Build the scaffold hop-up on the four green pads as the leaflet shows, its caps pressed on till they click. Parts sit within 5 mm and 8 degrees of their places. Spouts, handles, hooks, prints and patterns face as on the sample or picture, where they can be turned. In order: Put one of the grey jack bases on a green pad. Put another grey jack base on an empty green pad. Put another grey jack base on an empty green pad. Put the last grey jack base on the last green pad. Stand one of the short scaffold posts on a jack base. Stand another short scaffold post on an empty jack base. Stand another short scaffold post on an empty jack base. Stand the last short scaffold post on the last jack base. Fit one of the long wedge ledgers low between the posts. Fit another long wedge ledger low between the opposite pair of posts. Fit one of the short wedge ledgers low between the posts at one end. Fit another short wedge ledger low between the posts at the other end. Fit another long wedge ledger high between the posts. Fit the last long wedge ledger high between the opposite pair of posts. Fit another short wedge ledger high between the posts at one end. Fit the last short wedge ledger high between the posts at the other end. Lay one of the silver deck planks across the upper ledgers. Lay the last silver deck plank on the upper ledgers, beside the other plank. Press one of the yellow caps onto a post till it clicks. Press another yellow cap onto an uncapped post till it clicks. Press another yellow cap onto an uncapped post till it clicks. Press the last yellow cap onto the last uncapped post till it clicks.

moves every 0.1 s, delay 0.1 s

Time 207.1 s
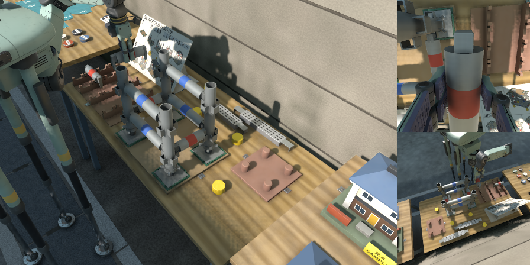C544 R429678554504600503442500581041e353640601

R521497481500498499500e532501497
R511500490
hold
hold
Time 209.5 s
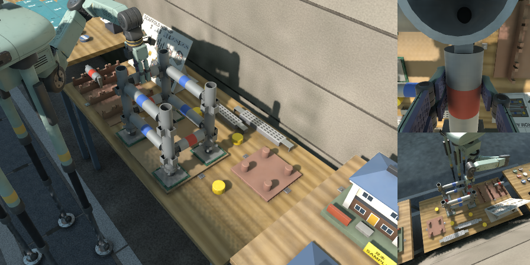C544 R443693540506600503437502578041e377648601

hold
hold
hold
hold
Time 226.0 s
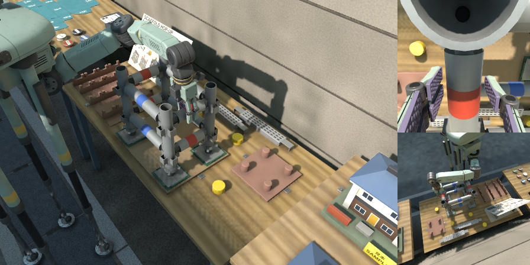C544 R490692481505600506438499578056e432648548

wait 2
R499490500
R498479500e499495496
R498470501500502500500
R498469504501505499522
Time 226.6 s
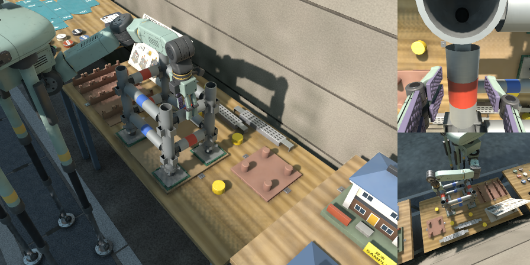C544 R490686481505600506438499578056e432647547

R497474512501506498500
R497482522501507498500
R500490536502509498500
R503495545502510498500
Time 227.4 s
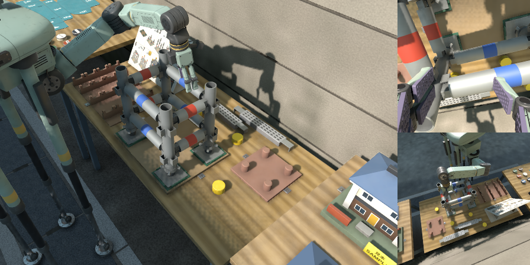C544 R491676510514599507461499592078e422643564

R507501550501511497500
R507501551501511497500
R507501549501511497500
R507501546501511496500
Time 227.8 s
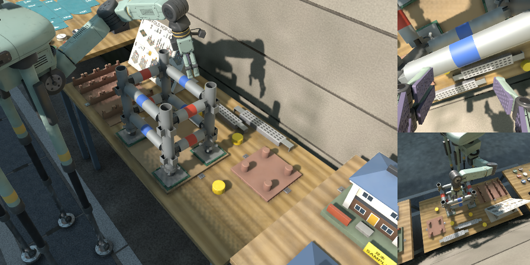C544 R493676531520598505477500597078e414646578

R505501536501508497500e488511518
R503501524501505498500
R502500512501503499500
R501500504
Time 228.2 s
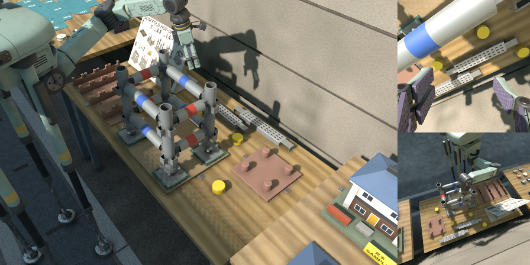C544 R495676545524597504488499599078e408650585

R500500500500500500500
hold
R500500500 B501500499
B509498492
B522495479
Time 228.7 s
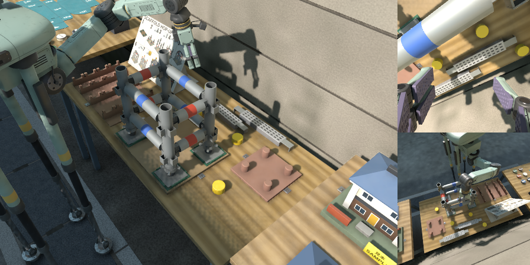C544 R496676545524597504489499599078e408650586

B537491465
B549488454
B555486449
B552487451
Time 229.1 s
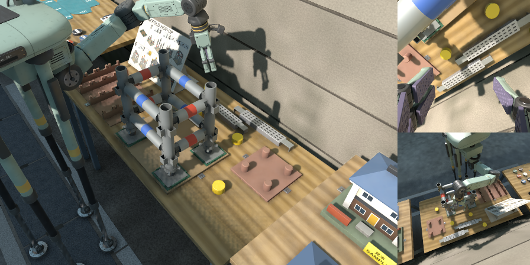C544 R516676537525597501500499600078e429650587

B545489457
B534492467
B518496483
hold
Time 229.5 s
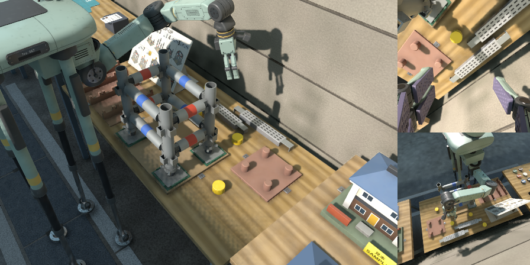C544 R536677527524597498511499599078e458650586

hold
hold
hold
hold
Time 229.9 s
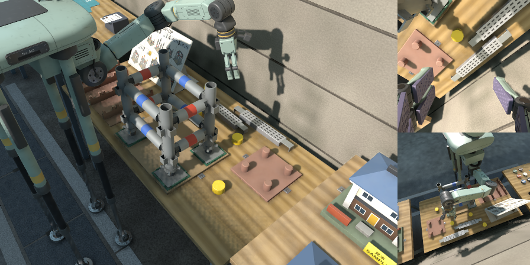C544 R535676527525597498511499599078e459650586

hold
R500500500
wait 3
R504510502500504499500
R509522506500508498500
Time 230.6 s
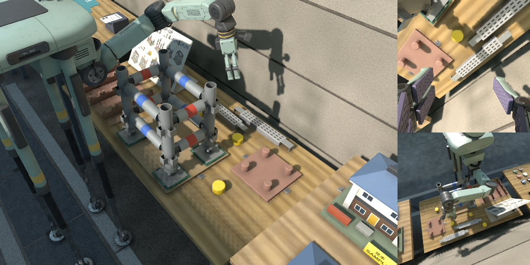C544 R536676527525597498511499599078e460650586

R513534513499511497500
R516541517498514496500
R518546520498515496500
R519547521498515495500
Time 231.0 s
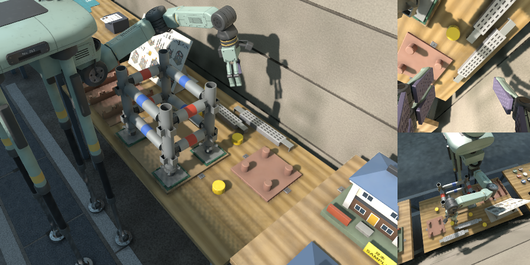C544 R541690531528596493527499596078e459659592

R519547520498516495500
R519547521498516495500
R519546520497516496500
R519548520497516496500
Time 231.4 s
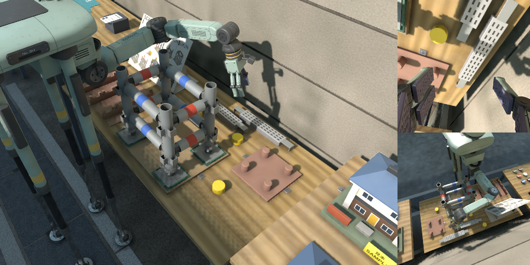C544 R549710540531593483549500587078e456674599

R519547518497515496500
R518547517497515496500
R518547516497515496500
R518545514497514496500
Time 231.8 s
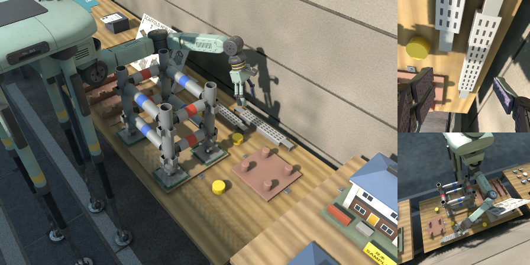C544 R557731548530591471568501573078e456689600

R515536510498509497500
R511526507
R506513504
hold
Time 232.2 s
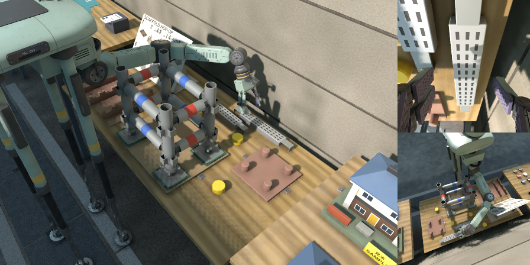C544 R564747553529588464578500563078e458698596

hold
hold
R502507497
R505515493
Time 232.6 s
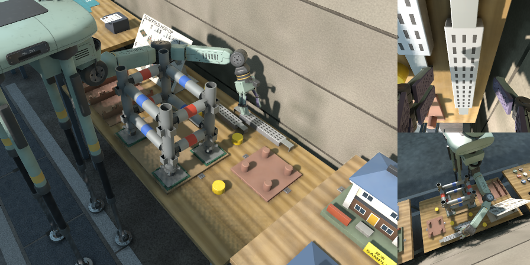C544 R564748554530589464577500563078e458699596

R507521490
R508523490
R507521492
R505516494500500500460
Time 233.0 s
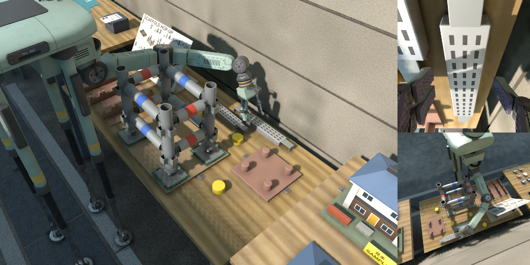C544 R567756550529589464577500563078e461702592

R503509496500500500460
R502505498500500500460
R501502499500500500460
R500500500500500500460
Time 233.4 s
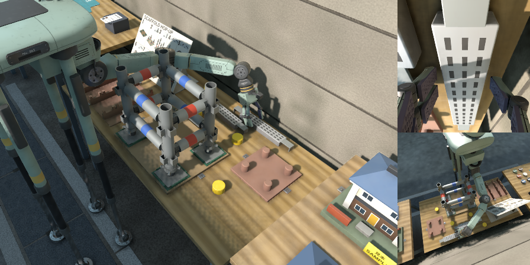C544 R568761548529589464578500563067e462704589

R500500500500500500460
R500500500500500500460
R500500500500500500490
R500500500500500500490
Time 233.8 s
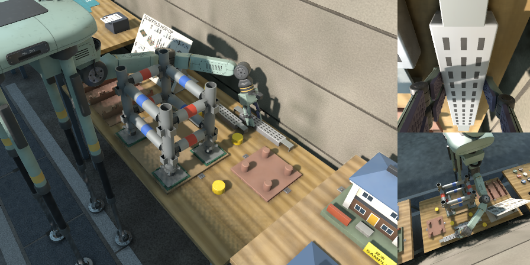C544 R568761548529589464578500563050e462704589

R500500500500500500490
hold
hold
R499489500
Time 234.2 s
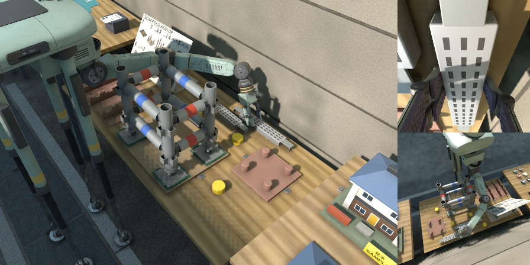C544 R568761548529589464578500563049e462704589

R496477500
R489463501e492489514
R480456502
R475453503
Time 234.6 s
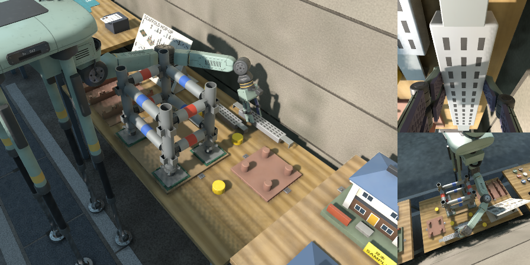C544 R566753548529589465577500563049e461701592

R472452502
R470452502
R470453502
R470452501
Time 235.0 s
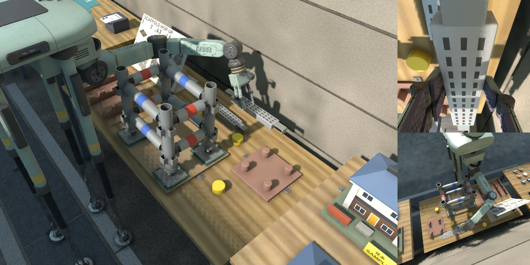C544 R554733549529589465577500563049e453693602

R470451499
R471450497
R472451496
R472452495
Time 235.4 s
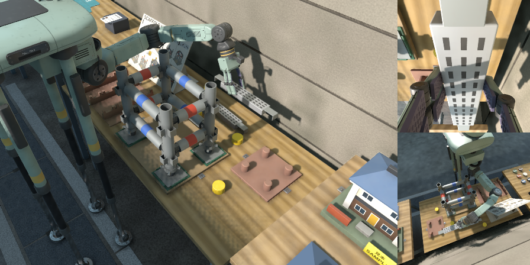C544 R542712549529589465577500563049e446684609

R473451494e491480505
R473449492
R473450491
R473449491
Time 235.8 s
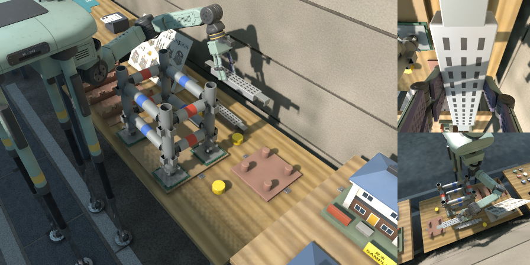C544 R530692546529589465577500563049e442674611

R475451491
R476451489
R477455489
R481463491
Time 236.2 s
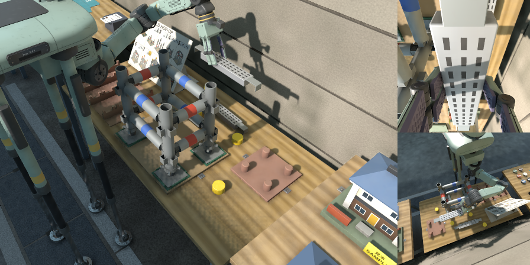C544 R519672542529589465577500563049e439663611

R488474494
R494486497
R498495499
hold
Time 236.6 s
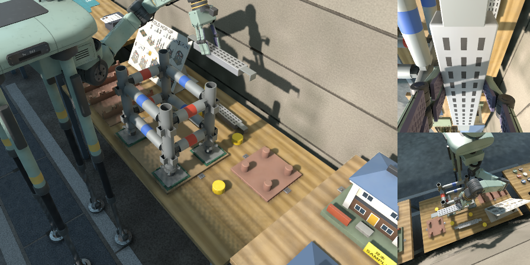C544 R513660539529589464577500563049e437656609

hold
hold
B499500500
B491501500
B479501500
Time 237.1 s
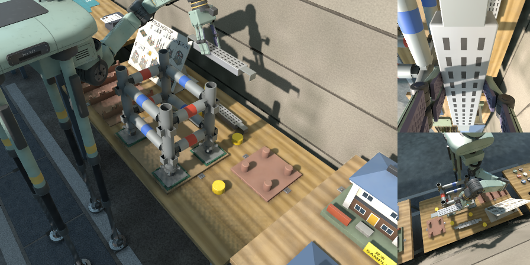C544 R513660539529589464578500563049e437656609

B471502500
B475502500
B488501500
hold
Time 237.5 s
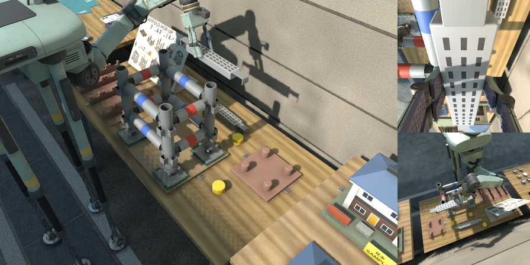C544 R505660532529589465578500563049e430656603

hold
hold
hold
hold
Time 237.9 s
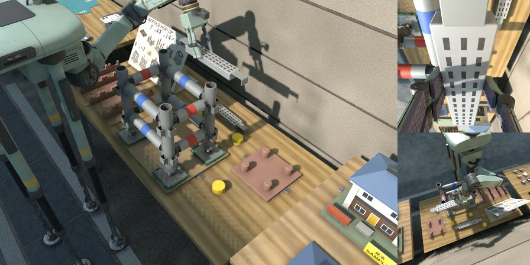C544 R505660533529589464578500563049e429656602

R498499500
R490498497
R479498493
R467497490
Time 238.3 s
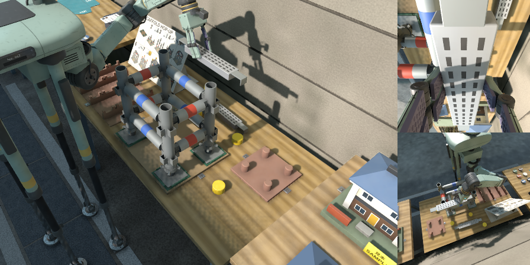C544 R502660532529589464577500563049e427656604

R457497488499501500500
R453497489
R454500490
R459507494
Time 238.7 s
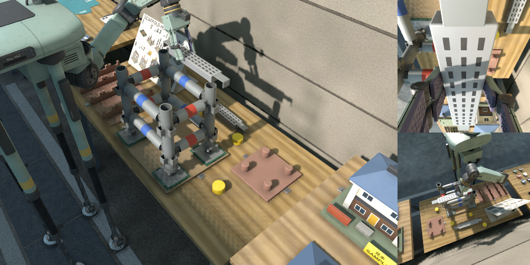C544 R487659527529589464578500563049e421655607

R466515498
R473525501
R478531502499501500500
R486530502e490525509
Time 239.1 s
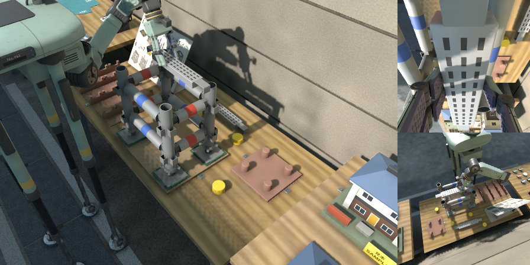C544 R472666526529589464578500563049e412660612

R492522501e495518505
R497512500
hold
hold
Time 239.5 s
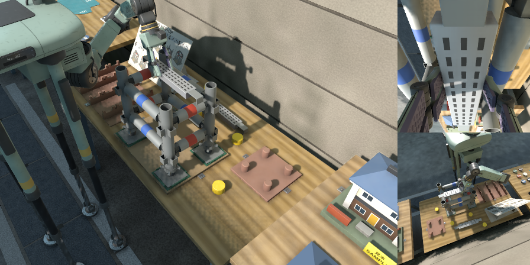C544 R467676526529589463578500562049e409668615

hold
R499505500500500499500
R499510501501500498500
R499512501
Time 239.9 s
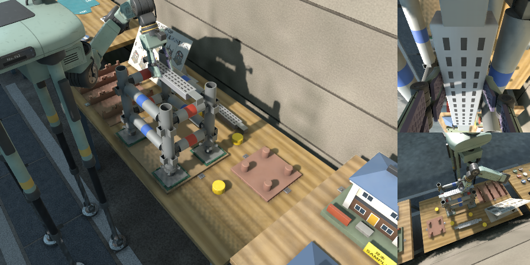C544 R467678526529589464578500562049e409668615

R500511500
R500512500
R500511500
R499511500
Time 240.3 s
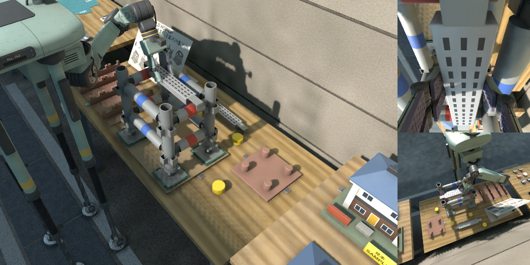C544 R467683526530589465578499562049e408671616

R500509500
R500505501
hold
hold
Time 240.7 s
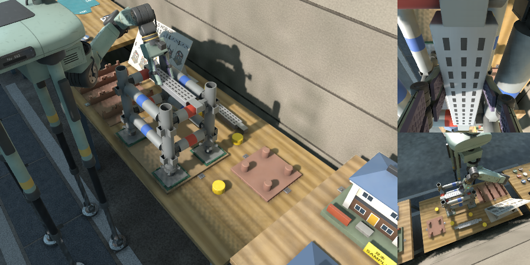C544 R467686526530589464578499562049e407674616

R500501500500499500510
hold
hold
hold
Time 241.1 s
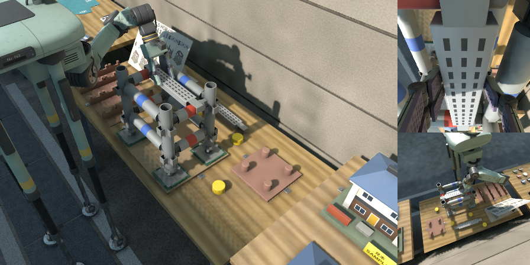C544 R467687526530589464578499563057e407674616

hold
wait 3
R497490504
R494481508501500501500
R496475513502501502500
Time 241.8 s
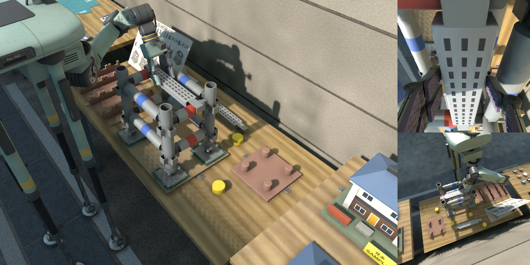C544 R467685527530588464578499563060e406673617

R502474516503501502518
R514478520504500503500
R525484523504500504500
R535492526505500505500
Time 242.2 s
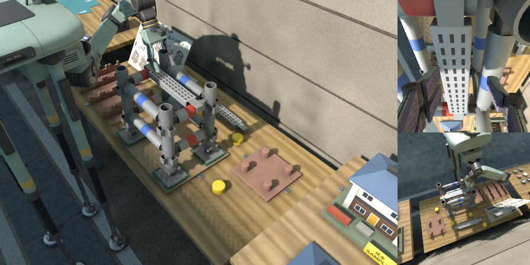C544 R468675534527591468578499562065e406667616

R541499528506500504500e515483491
R543507528506500504500e512482491
R542513527506501504500e515487491
R541522526507500504500e521497491
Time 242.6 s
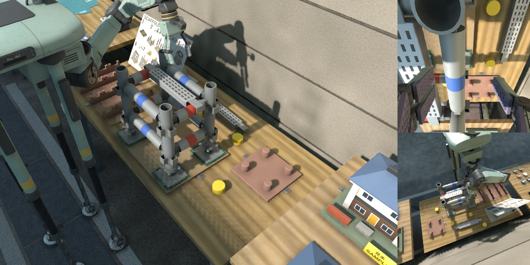C544 R484674545520595474579500562078e412660612

R538529522507500504500e522504492
R535536517506500504500e521508493
R531541514506500503500
R526544511506500503500
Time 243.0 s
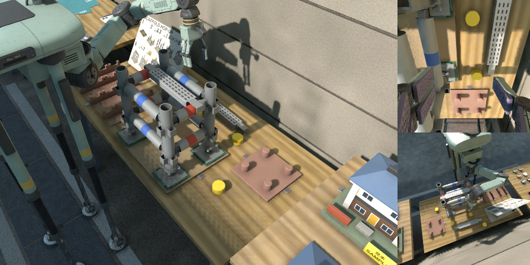C544 R501685555512598483579501561078e422661608

R524546510506500504500
R523547509506501504500
R522548508506501504500
R521549509506500503500
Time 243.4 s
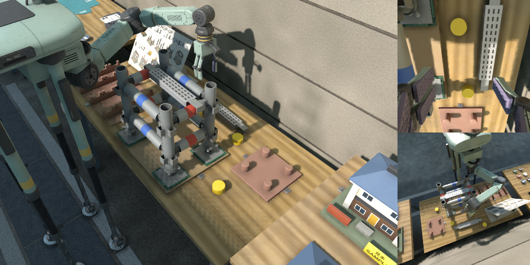C544 R511704560506599491580501560078e430666605

R521547509506500503500
R521547509505500502500
R521548508503500501500
R520547508
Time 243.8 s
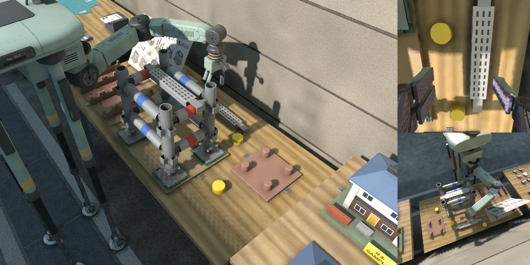C544 R520725564500600499580501560078e438673601

R519543507501500500500
R515534506
R510524504
R505513502
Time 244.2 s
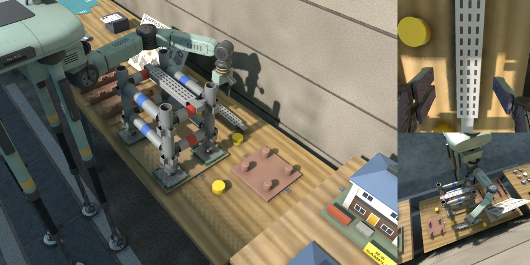C544 R528742567499600500580501560078e444681597

hold
hold
hold
R500508500
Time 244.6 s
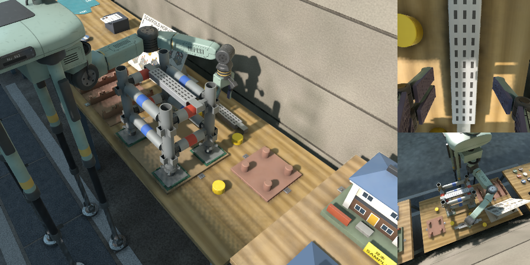C544 R529746568499600500580500560078e444683597

R501517499
R501525499
R501527500
R500523500
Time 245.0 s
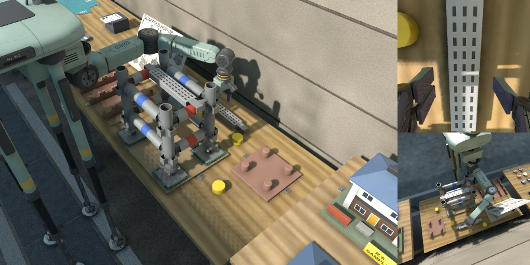C544 R530752567500600500580500560078e445686596

R500518499500500499460
R500511500500500499460
R500505500500500500460
R500502500500500500460
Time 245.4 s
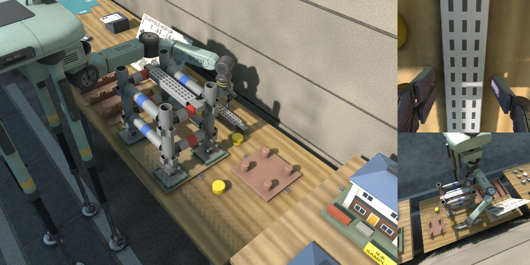C544 R530760567500600500580500560071e444690596

R500501500500500500460
R499500500500500500460
R499500500500500500490
R500500500500500500490
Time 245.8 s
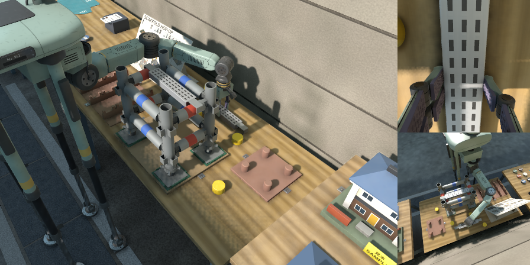C544 R530761567500600500580500560050e444690596

R500500500500500500490
hold
hold
hold
